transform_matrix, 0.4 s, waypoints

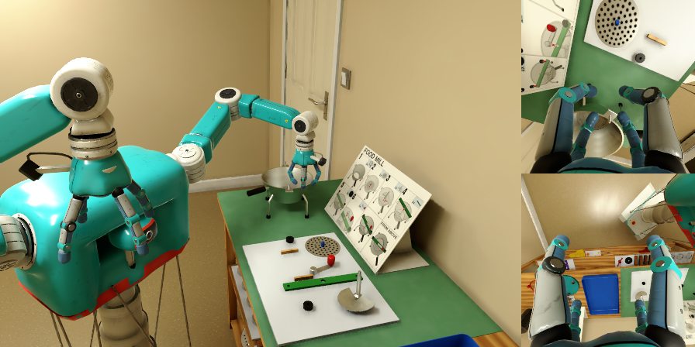R 411 -236 496, 0 0 -100, 0 100 0, 126, tips 0 -73 123, 72 0 123, 0 72 123, -72 0 123. L 270 606 203, 1 3 -100, 44 -90 -3, 45, tips 0 29 123, 29 0 123, 0 -29 123, -29 0 123. Base. Camera 892 -527 830, -53 74 -42, 82 58 0
right matrix: -1.000 0.001 0.000 0.411 0.001 1.000 0.000 -0.236 0.000 0.000 -1.000 0.496; gripper: 0.126; thumb: 0.000 -0.073 0.123; index: 0.072 0.000 0.123; middle: 0.000 0.072 0.123; ring: -0.072 0.000 0.123
left matrix: 0.899 0.437 0.009 0.270 0.437 -0.899 0.034 0.606 0.022 -0.027 -0.999 0.203; gripper: 0.045; thumb: 0.000 0.029 0.123; index: 0.029 0.000 0.123; middle: 0.000 -0.029 0.123; ring: -0.029 0.000 0.123
base: 0.000 0.000 0.000

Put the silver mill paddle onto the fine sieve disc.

right matrix: -1.000 0.001 -0.001 0.411 0.001 1.000 0.000 -0.236 0.001 0.000 -1.000 0.496
left matrix: 0.727 0.686 0.018 0.392 0.685 -0.727 0.042 0.511 0.041 -0.018 -0.999 0.201; gripper: 0.046; index: 0.030 0.000 0.123; middle: 0.000 -0.031 0.123
